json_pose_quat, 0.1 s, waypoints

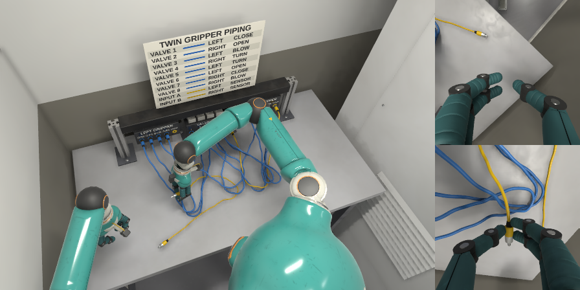R 473 -79 97, 8 17 -98, -94 35 -1, 7, tips 0 -10 145, 12 12 147, -12 14 147. L 504 176 202, 1 0 -100, 0 100 0, 15, tips 0 17 146, 12 -16 146, -12 -15 147. Base. Camera 86 278 1128, 31 -49 -82, -83 -56 2
{"right": {"position": [0.473, -0.079, 0.097], "rotation": [0.082, -0.568, 0.817, 0.049], "gripper": 0.007, "thumb": [0.000, -0.010, 0.145], "index": [0.012, 0.012, 0.147], "middle": [-0.012, 0.014, 0.147]}, "left": {"position": [0.504, 0.176, 0.202], "rotation": [0.004, -0.002, 1.000, 0.002], "gripper": 0.015, "thumb": [0.000, 0.017, 0.146], "index": [0.012, -0.016, 0.146], "middle": [-0.012, -0.015, 0.147]}, "base": [0.000, 0.000, 0.000]}

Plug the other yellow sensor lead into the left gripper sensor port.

{"right": {"position": [0.504, -0.118, 0.119], "rotation": [0.170, -0.332, 0.927, 0.048], "gripper": 0.000, "thumb": [0.000, 0.005, 0.139], "index": [0.012, -0.001, 0.142], "middle": [-0.012, 0.001, 0.142]}, "left": {"position": [0.504, 0.176, 0.201], "rotation": [0.001, -0.005, 1.000, 0.000], "index": [0.012, -0.017, 0.147], "middle": [-0.012, -0.016, 0.147]}}
